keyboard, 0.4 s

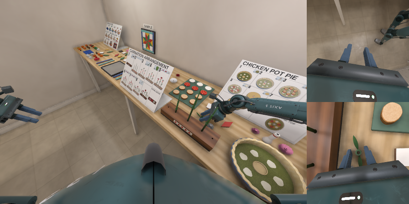R 299 515 374, -45 86 23, 47 0 88, 37. L -572 414 299, 46 87 18, 36 -1 -93, 37. Base. Head 0 46. Camera 534, 0 72 70, 100 0 0

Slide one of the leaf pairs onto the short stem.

R> f1 x26
